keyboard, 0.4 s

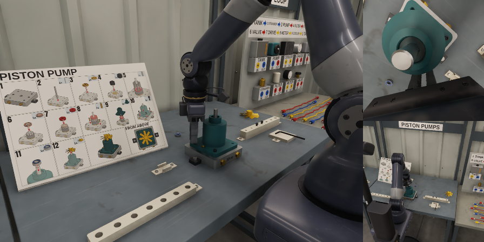R 40 296 659, 0 100 0, 7 0 -100, 14. Base. Camera 352, 0 34 94, 100 -1 0

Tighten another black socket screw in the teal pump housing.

> d1 s2 q36
